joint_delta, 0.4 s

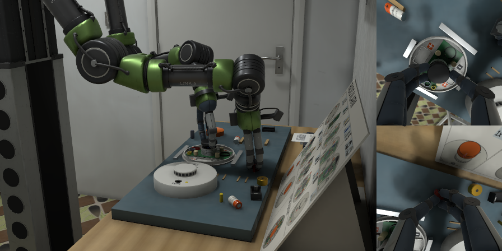R joints -10 27 64 33 -92 77, 624 -73 49, 14 -7 -99, 36 -92 12, 0, tips 0 -7 146, 12 9 147, -12 3 145. L joints -26 2 101 19 -68 143, 489 -5 77, 7 5 -100, 49 -87 -1, 38, tips 0 28 145, 12 -27 146, -12 -28 147. Torso joints 761. Base. Camera 798 -1022 431, -33 90 -28, 94 33 -3

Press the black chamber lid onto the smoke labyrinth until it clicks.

R500501499500500500500t500505498i500492497m500499499 L472483510444538507485t500494499i500504499m500507499 B500500500
